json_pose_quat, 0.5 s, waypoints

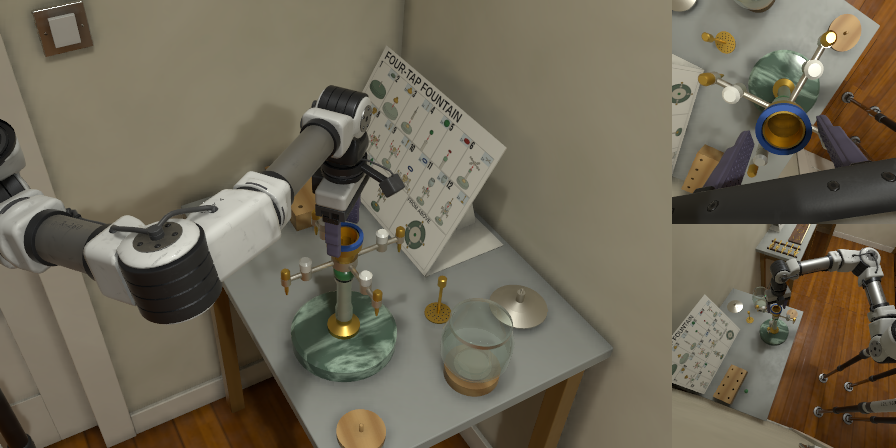R 705 -150 267, 0 0 -100, -79 -61 0, 73. Base. Camera 251 -874 1063, 38 63 -67, 85 -52 0
{"arm": {"position": [0.705, -0.150, 0.267], "rotation": [0.001, 0.896, -0.443, 0.002], "gripper": 0.073}, "base": [0.000, 0.000, 0.000]}

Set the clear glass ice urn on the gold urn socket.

{"arm": {"position": [0.705, -0.150, 0.294], "rotation": [-0.001, 0.896, -0.444, 0.004]}}
